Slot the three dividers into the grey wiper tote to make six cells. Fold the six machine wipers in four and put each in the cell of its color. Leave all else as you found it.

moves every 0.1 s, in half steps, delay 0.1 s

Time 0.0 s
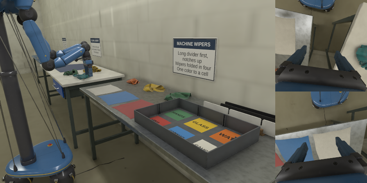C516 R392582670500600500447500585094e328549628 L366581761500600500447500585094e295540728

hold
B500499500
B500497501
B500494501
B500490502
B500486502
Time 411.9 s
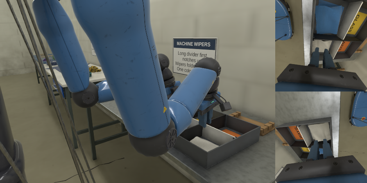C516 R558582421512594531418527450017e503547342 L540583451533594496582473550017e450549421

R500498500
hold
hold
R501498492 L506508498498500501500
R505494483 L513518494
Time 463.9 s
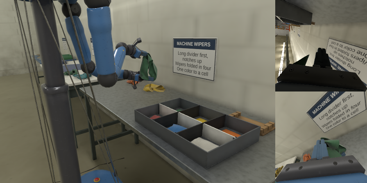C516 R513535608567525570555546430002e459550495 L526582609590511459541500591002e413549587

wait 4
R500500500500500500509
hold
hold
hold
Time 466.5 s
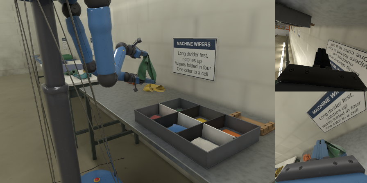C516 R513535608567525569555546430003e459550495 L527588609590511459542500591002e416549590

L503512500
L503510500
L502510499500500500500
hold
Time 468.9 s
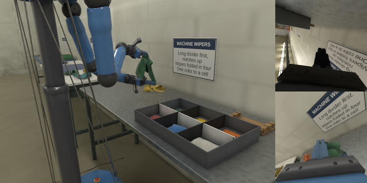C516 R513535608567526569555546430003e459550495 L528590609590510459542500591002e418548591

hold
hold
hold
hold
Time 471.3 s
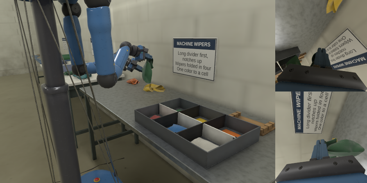C516 R521543598568539562491588454002e459551491 L509569632585553505540431560002e399551577

R509524498515510521500 L479458515533496509500
R504524502515510521500 L480458514535496508500
R504522505515510521500 L483458511535496508500
R505522506515512521500 L486460509533496509500
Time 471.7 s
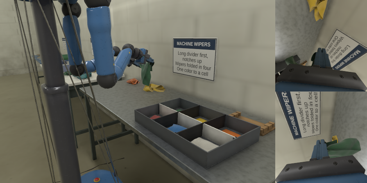C516 R523549598566543561473590466002e459551491 L504559636581555522543420542002e396551575

R502518509515512521500 L487464506532496508500
R498516510514510520500 L488468504532496508500
R498514507511508517500 L491474502526496507500
R499510506507506512500 L494480502518496503500
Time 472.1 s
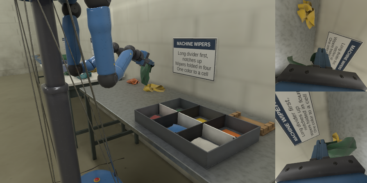C516 R523553600564547561457588478002e460550493 L501552637576553538547415524002e394550574

R500504503503502507500 L497490503510498502500
hold
hold
hold
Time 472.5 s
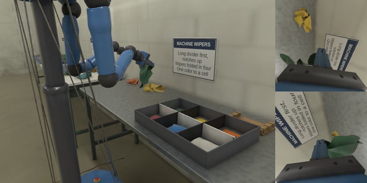C516 R523554600563548561452586481002e460550493 L501550637575551542548414519002e394550574

hold
hold
hold
hold
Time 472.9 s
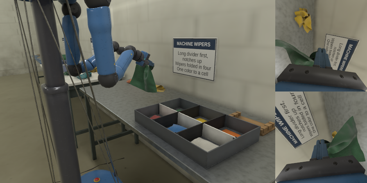C516 R523554600563548561452586481002e460550493 L501550637575551542548414519002e394550574

hold
hold
hold
R500500500500500500530
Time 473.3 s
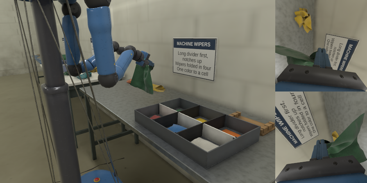C516 R523554600563548561452586481002e460550493 L501550637575551542548414519002e394550574

hold
hold
hold
hold
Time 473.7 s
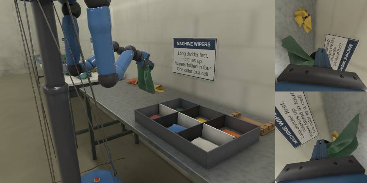C516 R523554600563548561452586481007e460550493 L501550637575551542548414519002e394550574

hold
hold
hold
R499498498 L499498498502502499500
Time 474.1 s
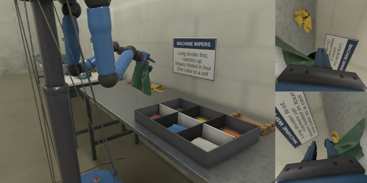C516 R523554600563548561452586481032e460550493 L501550637575551542548414519002e394550574

R498496491 L499494496506504501500
R496494483 L499488493510506502500
R495492475 L501482489514510504500
R494492471501500502500 L501480489519512505500
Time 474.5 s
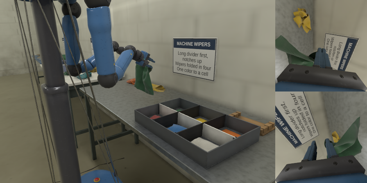C516 R523553598563548561452586481032e459551490 L501548636576550542549414513002e393550573

R496496470505500509500 L501478489521512506500
R494506471507502518500 L501478489519512505500
R495512478510502525500 L502482490517512505500
R495520484511502530500 L502486493514510504500
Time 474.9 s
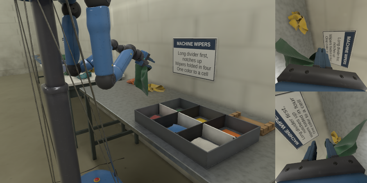C516 R521553591559552563444582485032e457551485 L501544634578547542553416495002e392550573

R494522487511502532500 L502488496511508504500
R496524488512502534500 L500490497511508504500
R497524487512502534500 L500488497513508503500
R496524485512502534500 L501488494513508503500
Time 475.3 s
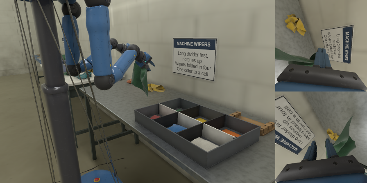C516 R520558588546559567425566493032e456551484 L501541633579546541555418484002e392550573

R494524487512502534500 L501488494511508504500
R494524489512502534500 L499488496511508504500
R496522488512502534500 L500488497513508503500
R496520488511502532500 L502490496513508503500
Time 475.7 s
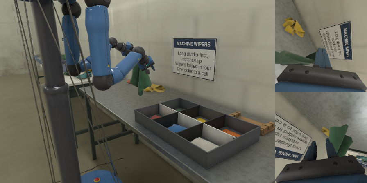C516 R519564586531562572411545500032e454551483 L501539632580544540556422474002e393550573

R494522487511502532500 L502490496513508503500
R494522487512502534500 L501488494513508503500
R494522487514502533500 L501488494512508506500
R493524488512502531500 L501488494511508504500
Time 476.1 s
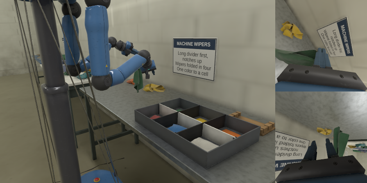C516 R518568583516561578402520504032e453551482 L501536631582542539556426463002e393550574

R491528489514500527500 L502488496510506502500
R488534489518498522500 L503490495510506502500
R486540489523496512500 L504490492
R483544488527494501500 L504490492
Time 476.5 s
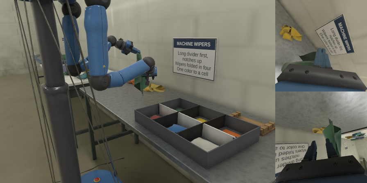C516 R516575580505553585400501505032e450550481 L502534630583541538556430455002e393550574

R484542487524496498500 L504490492
R487536490520498499500 L502492493
R491526495516498500500 L502494496
R493518495510498500500
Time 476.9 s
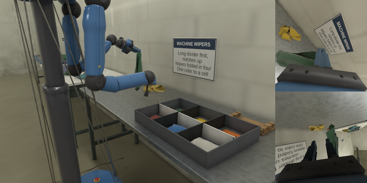C516 R513584578502537593400500502032e446550479 L503532628583541538556430455002e394550575

hold
hold
hold
hold
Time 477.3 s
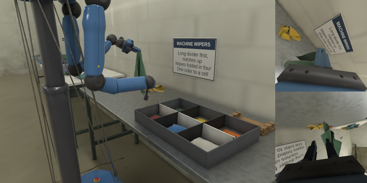C516 R512586578502534594400500502032e446550479 L503532628583541538556430455002e394550575

hold
hold
hold
hold
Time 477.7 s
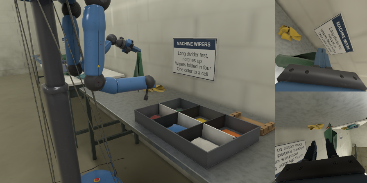C516 R512586578502534594400501501032e446550479 L503532628583541538556430455002e394550575

hold
hold
hold
hold
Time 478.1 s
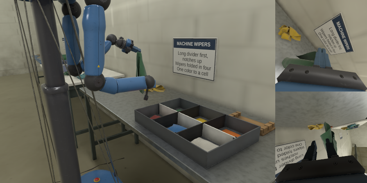C516 R512586578502534594400501501032e446550479 L503532628583541538556430455002e394550575

hold
hold
hold
hold
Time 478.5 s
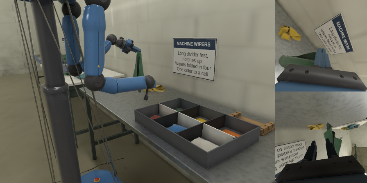C516 R512586578502534594400500501032e446550479 L503532628583541538556430455002e394550575

hold
hold
hold
hold
